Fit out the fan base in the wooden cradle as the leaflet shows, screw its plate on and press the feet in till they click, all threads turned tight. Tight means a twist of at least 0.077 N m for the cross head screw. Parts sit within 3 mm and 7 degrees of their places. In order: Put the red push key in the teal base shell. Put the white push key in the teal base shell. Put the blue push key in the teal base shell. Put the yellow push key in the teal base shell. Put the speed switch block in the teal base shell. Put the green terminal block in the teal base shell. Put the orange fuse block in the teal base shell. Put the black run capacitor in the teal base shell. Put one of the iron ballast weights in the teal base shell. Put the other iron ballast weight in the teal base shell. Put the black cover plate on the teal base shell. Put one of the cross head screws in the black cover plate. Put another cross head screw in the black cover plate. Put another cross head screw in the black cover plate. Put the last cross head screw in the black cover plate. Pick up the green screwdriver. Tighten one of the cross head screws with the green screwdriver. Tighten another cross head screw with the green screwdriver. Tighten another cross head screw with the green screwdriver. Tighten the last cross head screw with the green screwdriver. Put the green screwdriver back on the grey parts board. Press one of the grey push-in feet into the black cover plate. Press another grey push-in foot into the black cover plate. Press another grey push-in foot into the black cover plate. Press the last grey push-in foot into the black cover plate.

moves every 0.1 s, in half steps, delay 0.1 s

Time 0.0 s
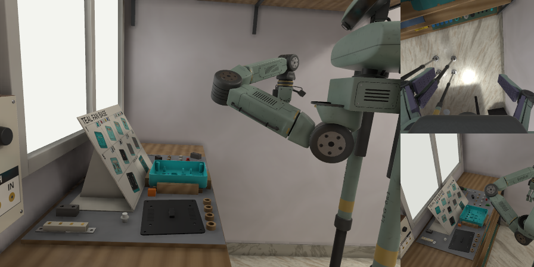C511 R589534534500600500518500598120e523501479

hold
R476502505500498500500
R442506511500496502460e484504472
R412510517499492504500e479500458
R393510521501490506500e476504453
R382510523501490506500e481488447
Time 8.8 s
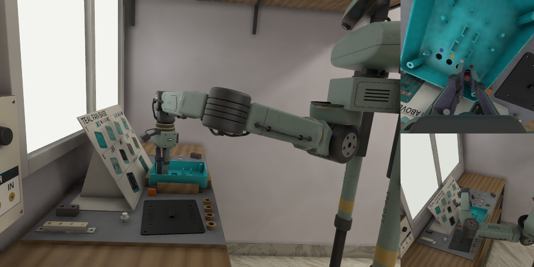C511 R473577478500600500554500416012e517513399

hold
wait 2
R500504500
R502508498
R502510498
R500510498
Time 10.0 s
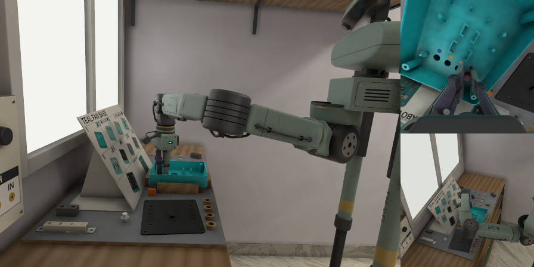C511 R473579477500600500554500416012e517514398

hold
R500504500
hold
hold
hold
R500468500
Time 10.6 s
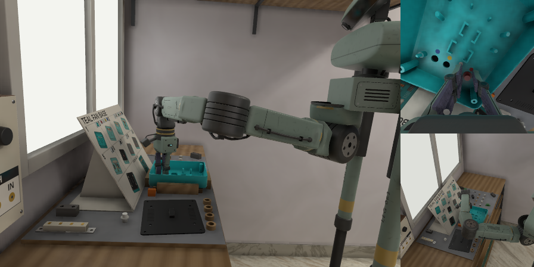C511 R473581477500600500554500416022e517515398

R500436500500498500500
R498426498500494500500
R492442492500488500500
R481468475500480500500
R476492453500472500507
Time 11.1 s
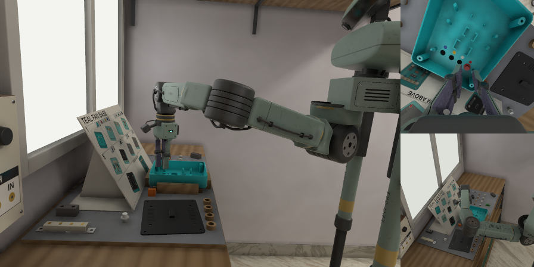C511 R472567476500600500559500419022e519507398

R473502422500460500500e522504458
R477504403500452500500
R482504389500446500500
R487502386500442500500
R491500387500440500500
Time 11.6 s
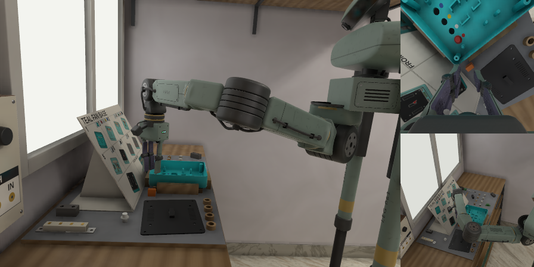C511 R466567453500600500587500450029e528507384

R491498385500440500500
R490498389498442500500
R486498390498442500500
R476498406500450500500
R465502427500458500500
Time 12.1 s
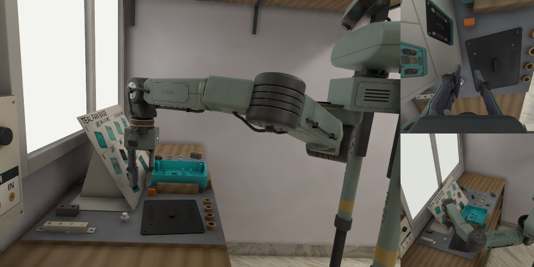C511 R463567423500600500600500503029e539505373

R465524455500464500500
R472548479498470500500e483528504
R485556495498480500500
R494548501500490502500
R500526500500496502500
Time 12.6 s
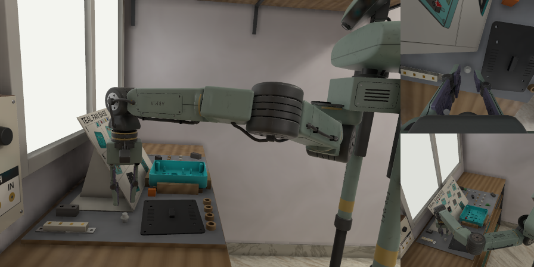C511 R456576414501600500596499530029e536511373

hold
hold
hold
R502510500
R502520498
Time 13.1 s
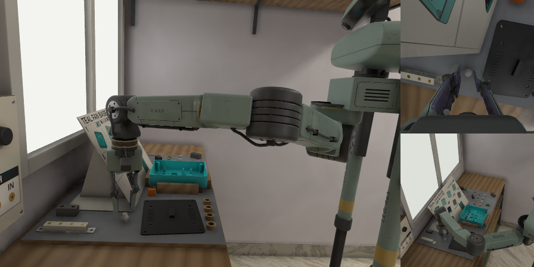C511 R456579415500600500595500531029e536511373

R502524498
R500520498
R500510500
hold
hold
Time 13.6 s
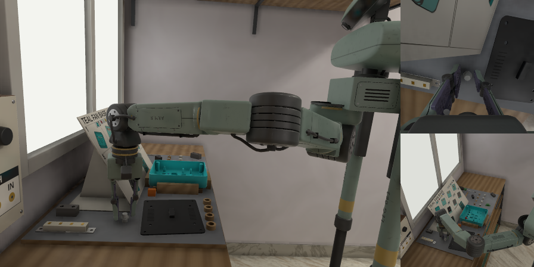C511 R456583414500600500595500531029e536513373

R500500500500500500478
hold
hold
hold
hold
hold
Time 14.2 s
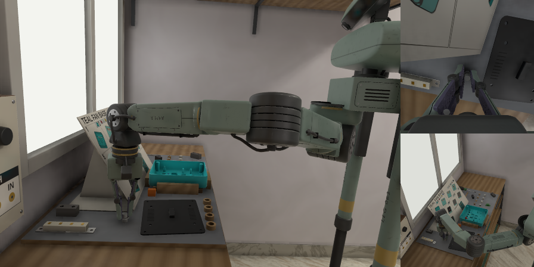C511 R456583414500600500595500531012e536513373

hold
hold
hold
hold
R500462502500504500500
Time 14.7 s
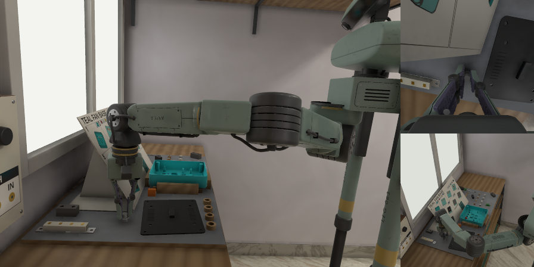C511 R456583414500600500595500531012e536513373

R501424506500508500500
R506404520500512500500
R511414541500516500500
R515448569500518500500
R519478597500518498500
